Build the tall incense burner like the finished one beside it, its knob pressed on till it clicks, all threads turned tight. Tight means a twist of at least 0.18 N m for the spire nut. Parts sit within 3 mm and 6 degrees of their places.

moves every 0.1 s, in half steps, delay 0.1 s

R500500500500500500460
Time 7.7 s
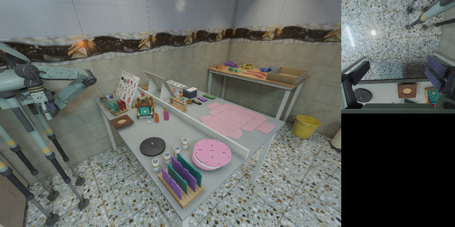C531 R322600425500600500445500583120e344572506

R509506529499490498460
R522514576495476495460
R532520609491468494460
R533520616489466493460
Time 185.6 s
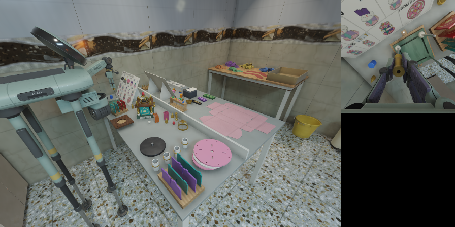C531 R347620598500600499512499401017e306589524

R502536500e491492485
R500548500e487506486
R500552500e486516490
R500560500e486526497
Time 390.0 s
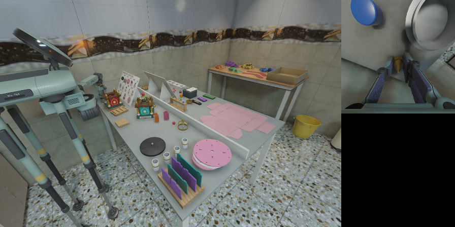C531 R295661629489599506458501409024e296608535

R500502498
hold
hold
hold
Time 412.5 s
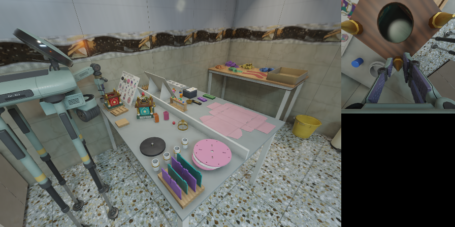C531 R325630581500600500469500405023e277591508

R500502500500614500500e500496498
R500502500500612500500e500498498
R500502500502614500500e500496498
R500502500502614500500
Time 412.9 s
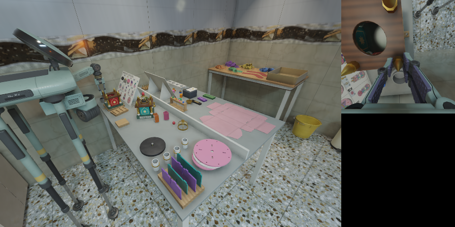C531 R325630581500600499409500460023e277591508

R500502500500608500500
R500502500500570500500
R500500500500526500500
hold
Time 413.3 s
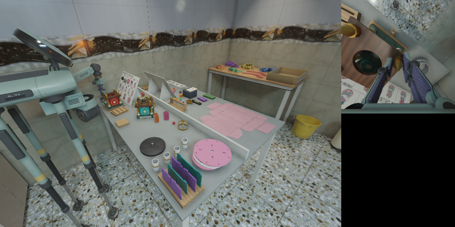C531 R325630581500600500405500531023e276594509

hold
R500500500500500500510
hold
hold
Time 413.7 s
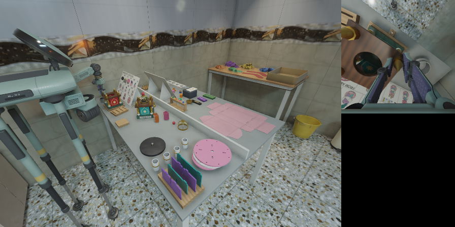C531 R325630581500600500405500533025e276595509

hold
R500500500500478500500
R500500500500434500500e502478490
R500500500500402500500
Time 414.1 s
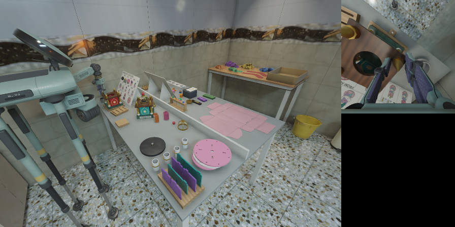C531 R325630581500600500404500526033e276594509

R500500500500388500500
R500500500500386500500
R500500500500386500500e502484492
R500500500500386500500e500496498
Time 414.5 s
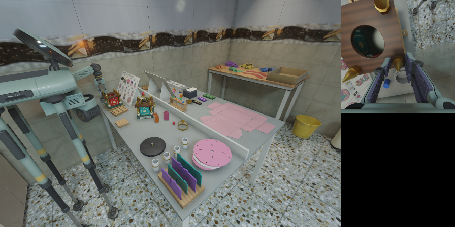C531 R325630581500600500413500451034e277588507

R500502500500388500500e499500498
R500500500500388500500e499500498
R500500500500386500500e499500498
R500500500500386500500e498504500
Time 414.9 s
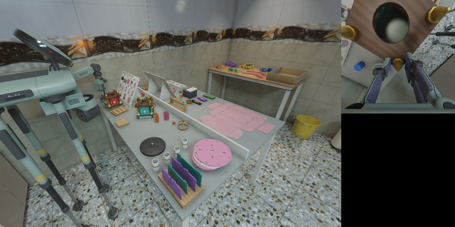C531 R325630581500600500479500402033e278587506

R500500500500384500500e498504500
R500500500500388500500e500496498
R500500500500390500500e500500500
R500500500500388500500e500500500
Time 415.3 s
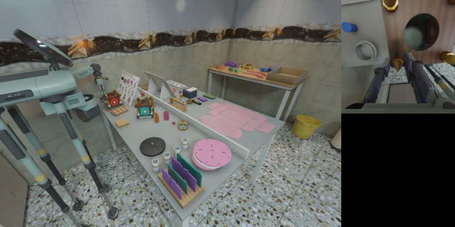C531 R325630581500600500560500420034e277587506

R500500500500386500500e500500500
R500500500500386500500e500500500
R500500500500386500500e500504502
R500500500500388500500e500500500
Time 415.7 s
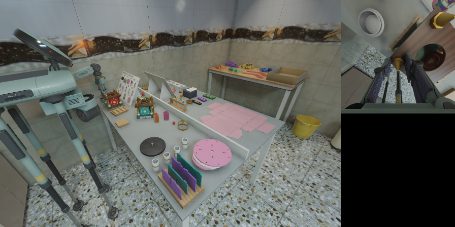C531 R325630581500600500600500491033e277587506

R500500500500388500500e500500500
R500500500500388500500e500502502
R500500500500386500500e500502502
R500500500500388500500e502496500
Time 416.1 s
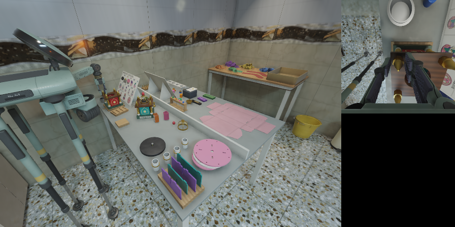C531 R325630581500600500573500569033e277588506

R500500500500388500500e502494499
R500500500500386500500e500500500
R500500500500386500500e500504502
R500500500500408500480
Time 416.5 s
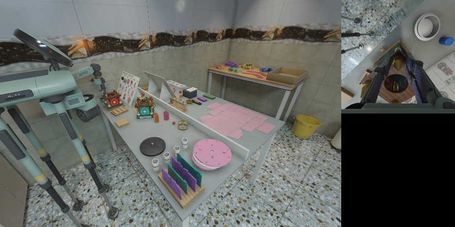C531 R325630581500600500497500600034e277587506

R500500500500454500500
R500500500500486500500
hold
hold
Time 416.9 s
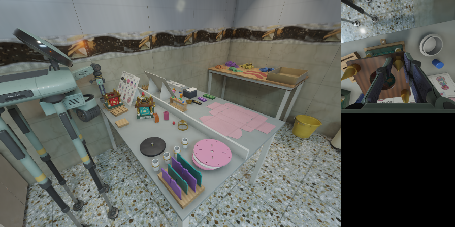C531 R325630581500600500456500590024e278586506

hold
hold
hold
R500500498498522500500
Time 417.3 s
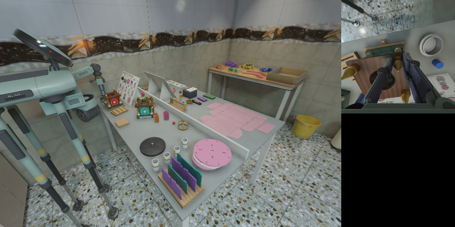C531 R325630581500600500456500590023e278586506

R500500498498566500500
R500500498500600500500
R500500498500614500500
R500500498500616500500e497516505
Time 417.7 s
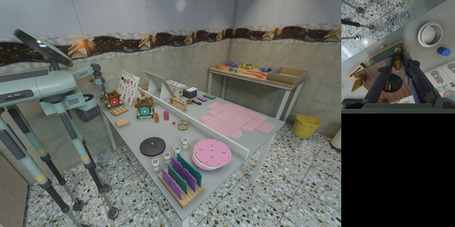C531 R325630581500600500486500599023e277589507

R500500498500614500500e499506504
R500500498500612500500e502494500
R500500498500612500500e502496500
R500500498500614500500
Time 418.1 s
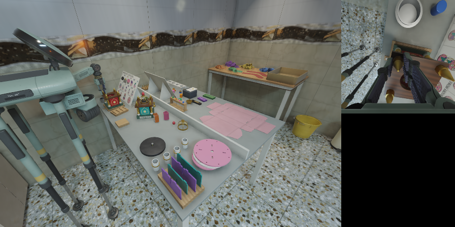C531 R325630581500600500565500576023e277591508

R500500498500614500500e502496500
R500500498500616500500
R500500498500612500500e500500500
R500500498500614500500e500500500
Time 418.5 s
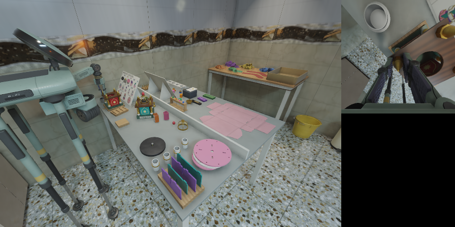C531 R325630581500600500600500491023e276592508

R500500498500614500500e500500500
R500500498500612500500e500496498
R500500498500614500500
R500500498500612500500e500500500
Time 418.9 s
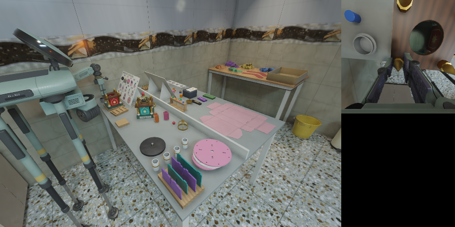C531 R325630581500600500567500426023e277591508

R500500498500614500500e500494498
R500500498500612500500
R500500498500612500500e500498498
R500500498500614500500
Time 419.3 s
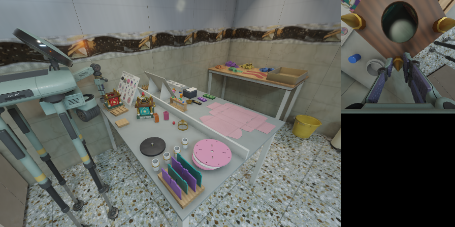C531 R325631581500600500479500402023e276593509

R500500498500614500500e501492496
R500500498500614500500e499494496
R500500498500612500500e498504500
R500500498500612500500e499500498
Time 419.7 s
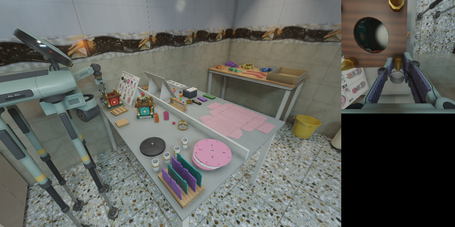C531 R325631581500600500413500451023e277591508

R500500498500614500500e498504500
R500500498500592500500
R500500498500550500500
hold
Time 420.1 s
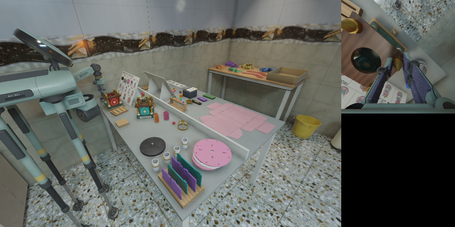C531 R325631581500600500403500526023e276593509

R500500498500502500500
hold
hold
R500500500
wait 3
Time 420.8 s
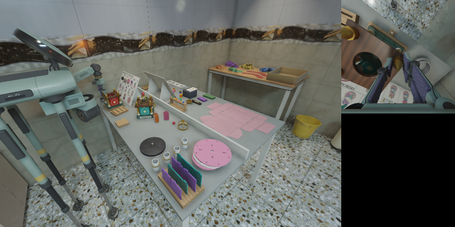C531 R325631581500600500406500533023e276594509

R500500500500500500510
hold
hold
hold
R500500500500486500500
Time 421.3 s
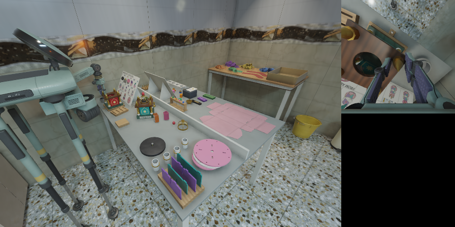C531 R325631581500600500406500533034e276594509

R500500500500442500500
R500500498500404500500
R500500498500388500500
R500500500500386500500
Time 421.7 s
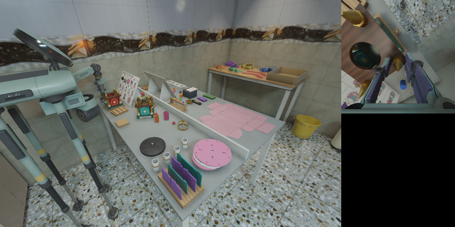C531 R325631581500600500400500494034e277591508

R500500502500386498500e502486492
R498498500500384500500e500496498
R500500500500384500500e500500500
R500500500500386500500e500498500
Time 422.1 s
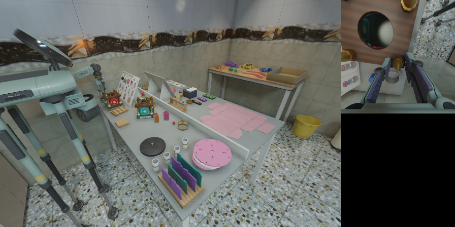C531 R325631581500600500439500421034e277587506

R500500500500388500500e500500500
R500500500500388500500e500502500
R500500500500384500500e500502500
R500500500500384500500e500500500
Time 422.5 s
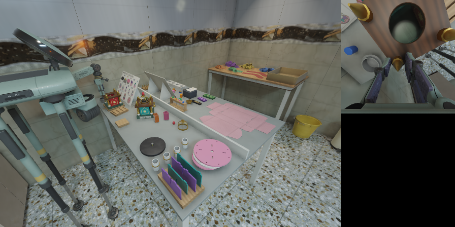C531 R325631581500600500519500402033e277587506

R500500500500386500500e500500500
R500500500500384500500e500500500
R500500500500384500500e500498500
R500500500500388500500e500502502
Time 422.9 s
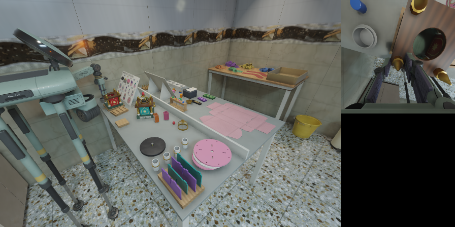C531 R325631581500600500587500451033e277587506

R500500500500386500500e500500500
R500500500500386500500e500500500
R500500500500386500500e500500500
R500500500500384500500e500502502
